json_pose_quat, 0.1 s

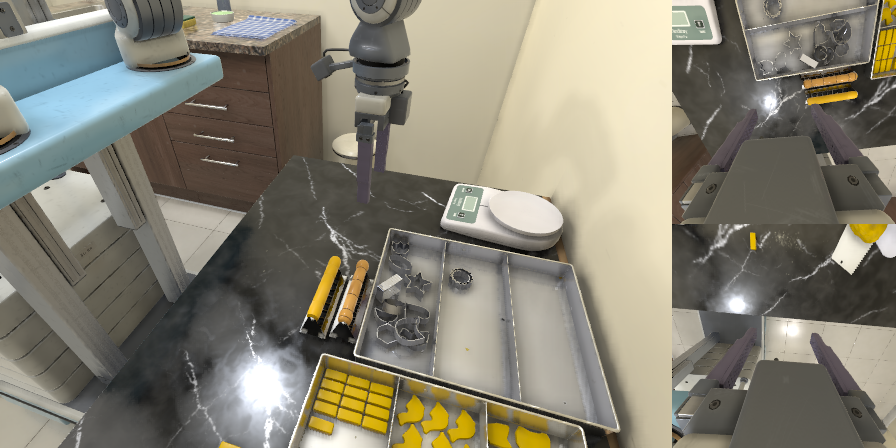R 523 -430 243, 0 0 -100, 0 -100 0, 80. L 759 22 180, 1 0 -100, -7 -100 0, 80. Camera 836 -427 473, -22 73 -65, 96 29 1
{"right": {"position": [0.523, -0.430, 0.243], "rotation": [0.000, -1.000, 0.000, 0.000], "gripper": 0.080}, "left": {"position": [0.759, 0.022, 0.180], "rotation": [0.001, 0.999, -0.033, 0.005], "gripper": 0.080}}

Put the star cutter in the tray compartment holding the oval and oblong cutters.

{"right": {"position": [0.524, -0.430, 0.243]}, "left": {"position": [0.757, 0.023, 0.180], "rotation": [0.001, 0.999, -0.033, 0.003]}}
